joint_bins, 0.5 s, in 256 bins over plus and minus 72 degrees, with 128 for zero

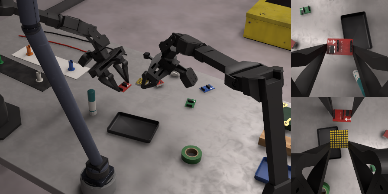R joints 56 22 77 20 59 136, 314 13 154, -3 48 -88, 100 5 -1, 31. L joints 45 5 111 31 43 111, 319 109 116, 4 -53 -85, -99 7 -9, 48. Camera -643 -467 905, 71 36 -60, 46 -89 1

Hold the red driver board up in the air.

142 135 140 125 106 140 81 123 118 138 126 154 101 149
